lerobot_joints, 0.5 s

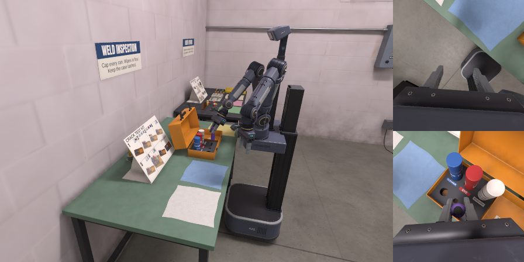R joints -78 57 -31 106 43 10 -24, 379 199 165, 40 36 -84, 66 -75 -1, 23. L joints 26 -8 -41 120 -17 49 -27, 139 499 213, 0 0 -100, 52 -85 0, 66. Torso joints 568. Base. Camera 148 1643 804, 21 -89 -40, -97 -24 2
{"right_j1.pos": -77.7, "right_j2.pos": 57.0, "right_j3.pos": -31.5, "right_j4.pos": 105.7, "right_j5.pos": 42.6, "right_j6.pos": 9.6, "right_j7.pos": -24.2, "right_grip.pos": 21, "left_j1.pos": 26.0, "left_j2.pos": -8.4, "left_j3.pos": -41.2, "left_j4.pos": 119.5, "left_j5.pos": -17.3, "left_j6.pos": 49.3, "left_j7.pos": -27.0, "left_grip.pos": 60, "t1.pos": 568.0, "forward.pos": 0.0, "left.pos": 0.0, "turn_left.pos": 0.0}

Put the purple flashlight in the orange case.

{"right_j1.pos": -81.2, "right_j2.pos": 70.7, "right_j3.pos": -35.2, "right_j4.pos": 88.9, "right_j5.pos": 43.4, "right_j6.pos": 16.8, "right_j7.pos": -14.8, "right_grip.pos": 18, "left_j1.pos": 26.0, "left_j2.pos": -8.5, "left_j3.pos": -41.1, "left_j4.pos": 119.5, "left_j5.pos": -17.4, "left_j6.pos": 49.3, "left_j7.pos": -26.9, "left_grip.pos": 60, "t1.pos": 568.0, "forward.pos": 0.0, "left.pos": 0.0, "turn_left.pos": 0.0}
